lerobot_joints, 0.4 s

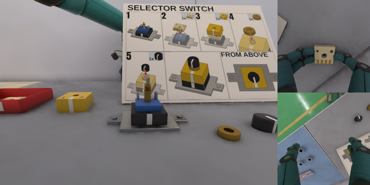R joints 134 80 -78 104 112 -100 -34, 489 -235 176, 0 0 -100, 0 100 0, 126, tips 0 -75 146, 12 74 147, -12 74 147. L joints 120 60 -99 49 -69 81 78, 675 345 2, 0 -1 -100, 41 91 -1, 43, tips 0 32 131, 12 -29 130, -12 -29 130. Torso joints 334. Base. Camera 172 42 105, 86 44 -24, 45 -89 0
{"right_j1.pos": 133.6, "right_j2.pos": 80.5, "right_j3.pos": -77.9, "right_j4.pos": 104.4, "right_j5.pos": 112.0, "right_j6.pos": -99.9, "right_j7.pos": -34.5, "right_grip.pos": 100, "right_thumb_x.pos": 0.0, "right_thumb_y.pos": -74.9, "right_thumb_z.pos": 145.6, "right_index_x.pos": 11.5, "right_index_y.pos": 73.6, "right_index_z.pos": 146.7, "right_middle_x.pos": -11.5, "right_middle_y.pos": 73.6, "right_middle_z.pos": 146.7, "left_j1.pos": 120.3, "left_j2.pos": 60.0, "left_j3.pos": -98.5, "left_j4.pos": 49.1, "left_j5.pos": -69.0, "left_j6.pos": 80.6, "left_j7.pos": 78.2, "left_grip.pos": 34, "left_thumb_x.pos": 0.0, "left_thumb_y.pos": 31.8, "left_thumb_z.pos": 131.0, "left_index_x.pos": 11.5, "left_index_y.pos": -28.7, "left_index_z.pos": 130.2, "left_middle_x.pos": -11.5, "left_middle_y.pos": -28.7, "left_middle_z.pos": 130.1, "t1.pos": 333.6, "forward.pos": 0.0, "left.pos": 0.0, "turn_left.pos": 0.0}

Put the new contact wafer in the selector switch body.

{"right_j1.pos": 133.6, "right_j2.pos": 80.4, "right_j3.pos": -77.9, "right_j4.pos": 104.4, "right_j5.pos": 112.0, "right_j6.pos": -99.9, "right_j7.pos": -34.4, "right_grip.pos": 100, "right_thumb_x.pos": 0.0, "right_thumb_y.pos": -74.9, "right_thumb_z.pos": 145.6, "right_index_x.pos": 11.5, "right_index_y.pos": 73.6, "right_index_z.pos": 146.8, "right_middle_x.pos": -11.5, "right_middle_y.pos": 73.6, "right_middle_z.pos": 146.8, "left_j1.pos": 123.0, "left_j2.pos": 61.8, "left_j3.pos": -97.9, "left_j4.pos": 50.3, "left_j5.pos": -69.3, "left_j6.pos": 83.7, "left_j7.pos": 75.7, "left_grip.pos": 22, "left_thumb_x.pos": 0.0, "left_thumb_y.pos": 27.5, "left_thumb_z.pos": 128.5, "left_index_x.pos": 11.5, "left_index_y.pos": -24.8, "left_index_z.pos": 129.3, "left_middle_x.pos": -11.5, "left_middle_y.pos": -24.3, "left_middle_z.pos": 129.0, "t1.pos": 333.6, "forward.pos": 0.1, "left.pos": -0.1, "turn_left.pos": 0.0}
